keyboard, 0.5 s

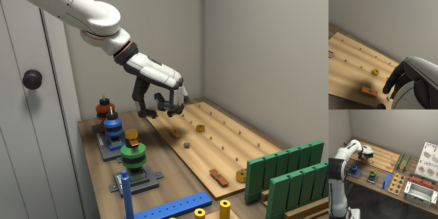R -21 300 670, -1 100 0, 99 1 11, 13, tips 25 42 155, 25 91 156, 8 62 106, -14 57 94, -30 56 85. Camera 1228, -2 38 93, 100 5 0

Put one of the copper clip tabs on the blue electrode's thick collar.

> d33 f32 w7 q3 l2 x1
